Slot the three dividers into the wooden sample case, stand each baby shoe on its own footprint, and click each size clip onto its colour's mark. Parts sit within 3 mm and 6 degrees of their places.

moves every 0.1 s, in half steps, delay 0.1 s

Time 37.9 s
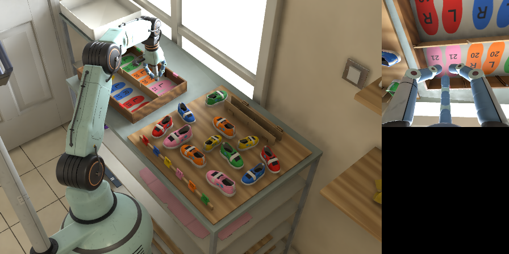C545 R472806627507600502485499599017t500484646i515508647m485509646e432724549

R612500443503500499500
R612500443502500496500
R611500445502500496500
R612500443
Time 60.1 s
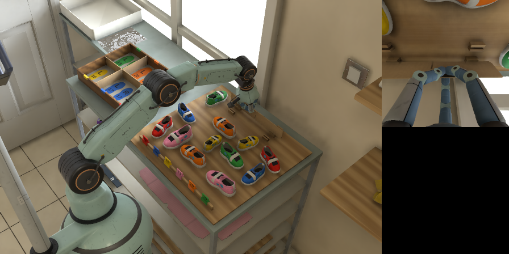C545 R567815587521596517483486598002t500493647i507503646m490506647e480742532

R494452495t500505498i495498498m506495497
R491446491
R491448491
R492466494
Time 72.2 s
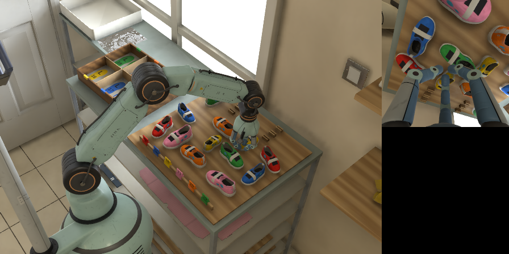C545 R554806527499600501436499577012t500486647i512507647m488507647e473717509

R546500460499514497500
R530500475501508498500
R516500486
R508500493498502499500
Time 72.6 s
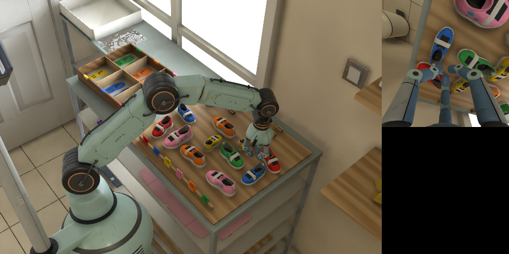C545 R565806516500600500445500583012t500486647i512507647m488507647e481723504

hold
hold
hold
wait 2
R497508496
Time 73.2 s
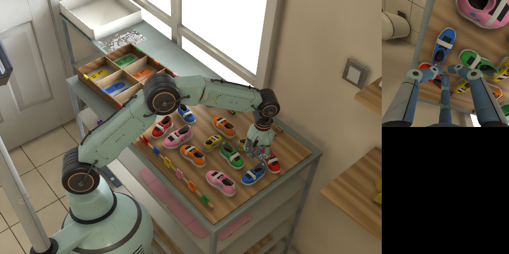C545 R565806516500600499445501584012t500486647i512507647m488507647e482723504

R495518491502498501500
R494532490
R495540491
R497542496
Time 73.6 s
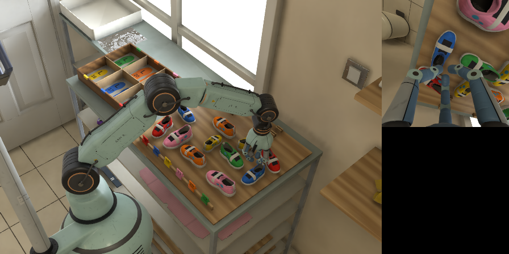C545 R564811514500600500444500583012t500486647i512507647m488507647e482723503

R498538499
R500530500
R500518500
R500508500
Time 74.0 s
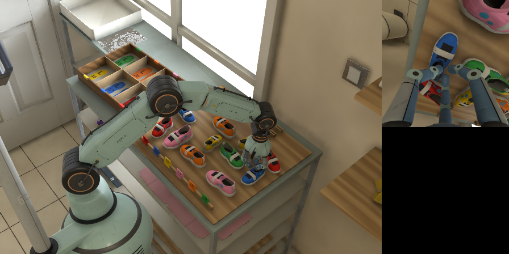C545 R564819514500600500445500583012t500486647i512507647m488507647e484725504

hold
hold
R500500500t500505500i495498500m505497500
hold
Rt500505500i495497500m505497500
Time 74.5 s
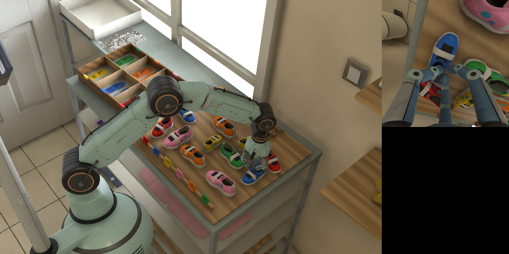C545 R564819514500600500444500583011t500487647i512507647m488507647e484726504

Rt500499499i495497499m506496499
Rt500499499i495496499m506496499
Rt500505498i495497497m506496497
Rt500510496i492495494m509495493
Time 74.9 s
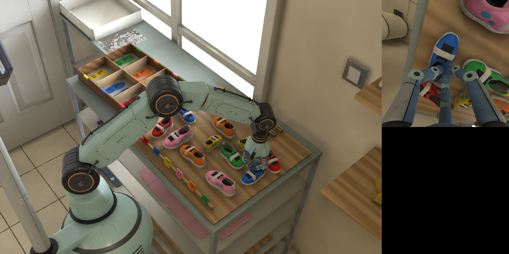C545 R564819514500600500444500583003t500487647i507504647m493504648e484726504

Rt500514494i488493491m512493490
R500498500m512493491
R500488500t500511495
R500476500m511492493
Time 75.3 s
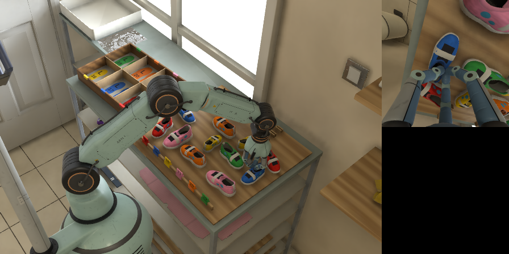C545 R564819514500600500444500583001t500490647i506505646m494505646e484726504

R500456500
R500442500
R500446500
R500462500
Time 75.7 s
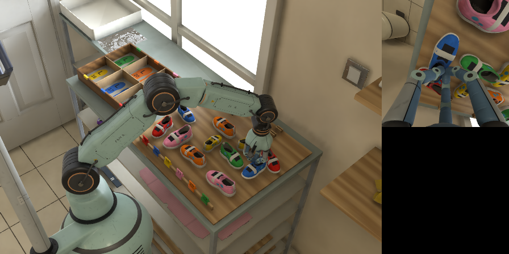C545 R564809514500600500445500583001t500490647i506505646m494505646e482723503

R500482500
hold
hold
R488488512500506500500
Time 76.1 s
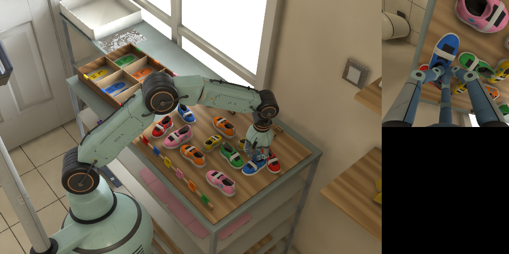C545 R564806514500600500445500583001t500490647i506505646m494505646e481722503

R471478524500516500500
R449484540500530500500
R431494555502542501500
R413498569501552503500
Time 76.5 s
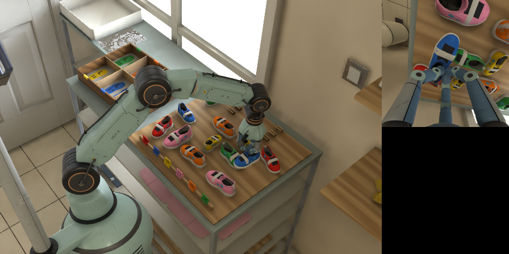C545 R556803520500600501459500591001t500490647i506505646m494505646e475717505

R403498575501558503500
R399500580501562503500
R399500580501562503500
R400500578501560503500
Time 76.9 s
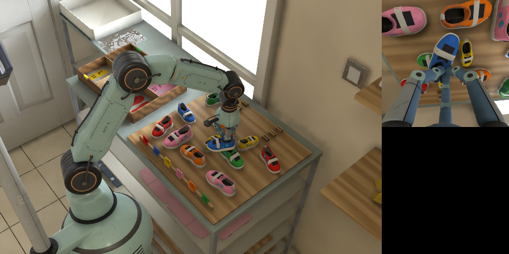C545 R535803537500600502503498600001t500490647i506505646m494505646e460709512

R400498578501560503500
R399498580501562503500
R398500582501562503500
R398500582501562503500
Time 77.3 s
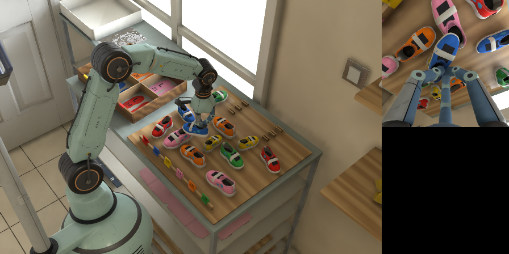C545 R513803555501600502547498588001t500490647i506505646m494505646e445704517

R399498580501562503500
R399498580501562503500
R399500580502562501500
R399500580502562501500
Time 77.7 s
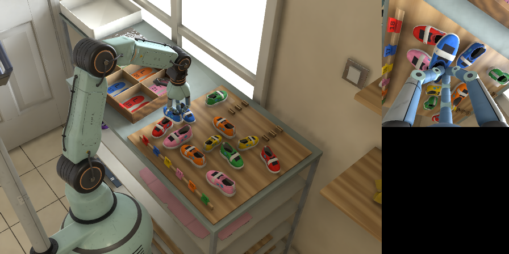C545 R491802573501600502582498557001t500490647i506505646m494505646e432702520

R399500580501562503500
R400500582501560503500
R400500582502562501500
R400500582502562501500
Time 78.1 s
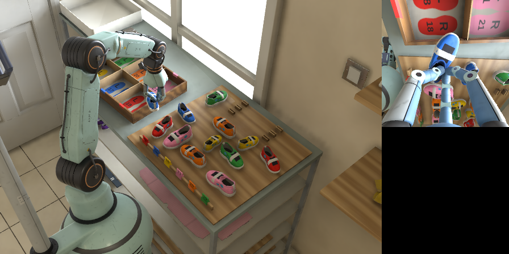C545 R469803591502600502599498515001t500490647i506505646m494505646e424702524

R398500582501562503500
R401500581501560503500
R400500582502562501500
R397500583502562501500
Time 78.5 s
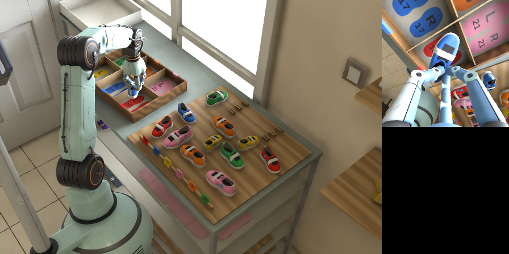C545 R447803608503600502595498468001t500490647i506505646m494505646e418706531

R401500581501560503500
R415500570501554503500
R430502557502544501500
R449508540502532501500
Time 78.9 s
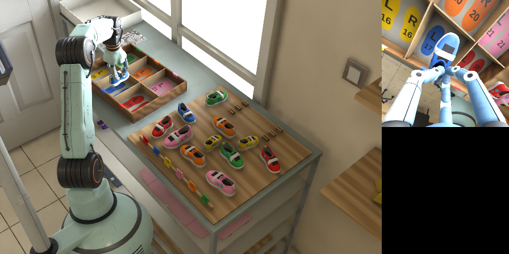C545 R426802625503600501573499432001t500490647i506505646m494505646e412714541

R467512526500520500500
R481510515500512500500
R492508507
hold
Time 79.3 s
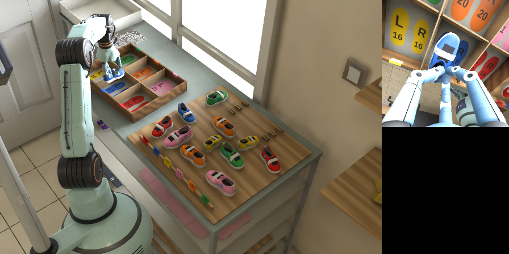C545 R420805630503600500563498422001t500490647i506505646m494505646e410719546

R500500500502500501500
hold
hold
hold
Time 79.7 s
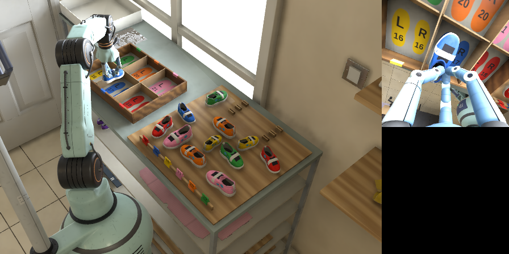C545 R420805630503600501562499422001t500490647i506505646m494505646e410719546

R499506502
R499514502501498498500
R500532500
R501550498499500497500
R500554500
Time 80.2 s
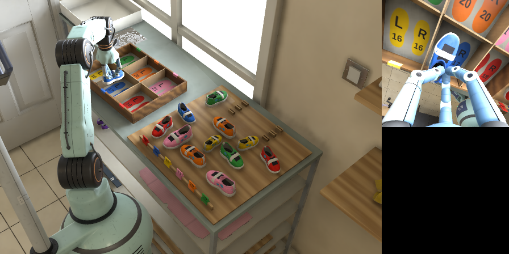C545 R420808630503600501563499422001t500490647i506505646m494505646e409719547

R500546500
R500532500
R500518500
R500508500
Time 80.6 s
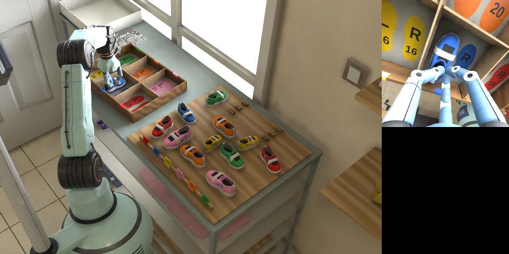C545 R420818630504600501563498422001t500490647i506505646m494505646e409723550

hold
hold
R500500500
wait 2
Rt500505498i494496497m506496497
Rt500501500i499500500m501500500
Rt500498500i502501500m498501500
Rt500496499i504502499m496502499
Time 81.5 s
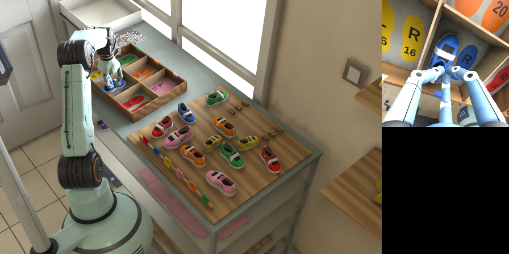C545 R420819630504600501563498422002t500490647i507505647m494505647e409723550

Rt500496499i503501499
hold
Rt500499500i502501500m497501500
Ri502500501m498500501
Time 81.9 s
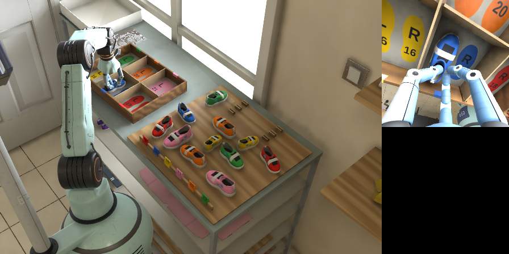C545 R420819630504600501563498422010t500485646i510507646m490507646e409723550

R500494500t500501500m498500501
R500484500
R500466500
R500450500
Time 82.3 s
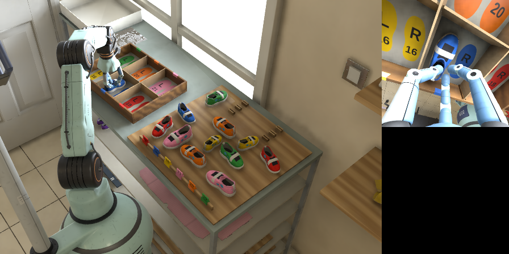C545 R420817630504600501563498422012t500486646i512507647m488507647e409722550

R506446496
R520452487
R538466472500498500500
R559484457
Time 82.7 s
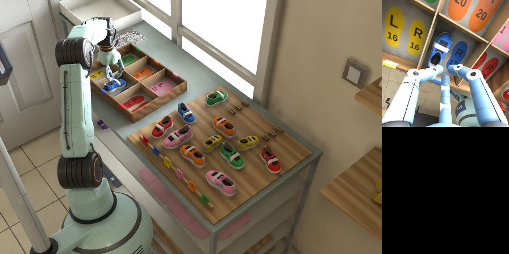C545 R423806628504600501563498422011t500486646i512507647m488507647e410718546

R579496447499498502500
R593500436
R600500431500498500500
R601500429500496500500
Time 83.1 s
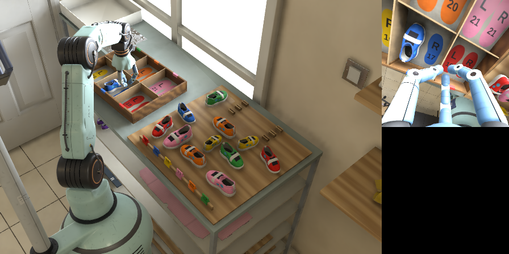C545 R437805618503600501564499423011t500486646i512507647m488507647e415711539

R599500430
R600500431498496499500
R600500431498496499500
R600500431
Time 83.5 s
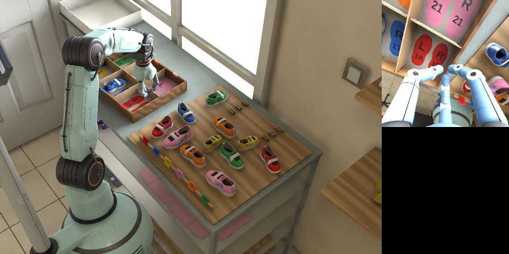C545 R462805600503600502567499425011t500486646i512507647m488507647e421706531

R601500429498498499500
R601500429498496499500
R600500431
R600500431500498500500
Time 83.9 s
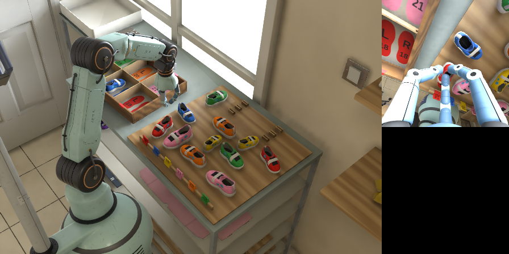C545 R484805584502600501568499427011t500486646i512507647m488507647e429705526

R600500431500496500500
R602500432498496499500
R600502431
R600500431498498499500
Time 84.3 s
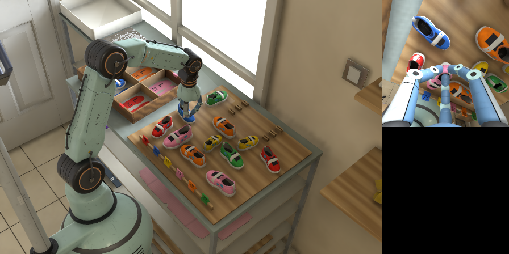C545 R506805569501600501570500428011t500486646i512507647m488507647e440705523

R603500430500496500500
R600500431
R601500429498496499500
R600500431
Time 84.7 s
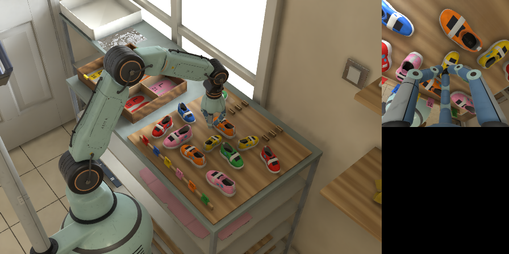C545 R529805553501600501571500430011t500486646i512507647m488507647e453709520

R602502432500498500500
R599502433500498500500
R600502431500496500500
R601500429
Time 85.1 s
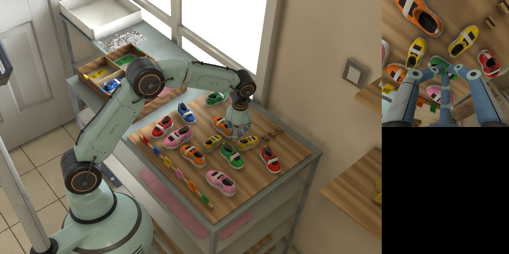C545 R551805538500600501573501432011t500486646i512507647m488507647e469716514

R594500435498498499500
R580502445498498499500
R560502458
R541500471501498498500
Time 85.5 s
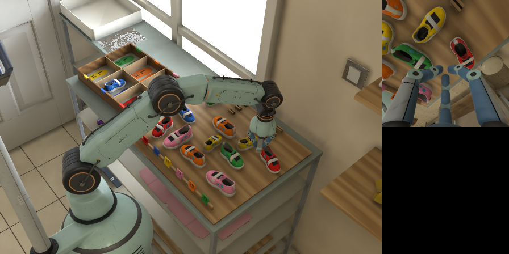C545 R570805524499600500574501433011t500486646i512507647m488507647e485728507

R526500484
R512500493
R505500498
hold
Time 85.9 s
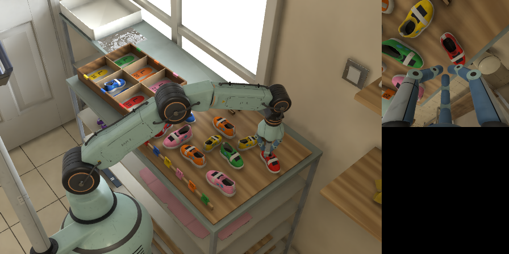C545 R574805521500600501575501433011t500486646i512507647m488507647e490734505

R500500500
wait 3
R503508517i501500500
R505520531
R506534534497502501500
